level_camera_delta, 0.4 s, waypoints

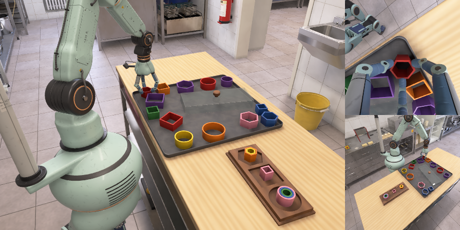R -137 663 1206, 0 100 0, 65 0 76, 45, tips 0 -30 146, 27 15 146, -27 16 146. Base. Camera 705, -1 56 83, 100 1 0

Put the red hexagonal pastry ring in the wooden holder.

R501447499500500500484t500512495i484490494m516491493 B500500500
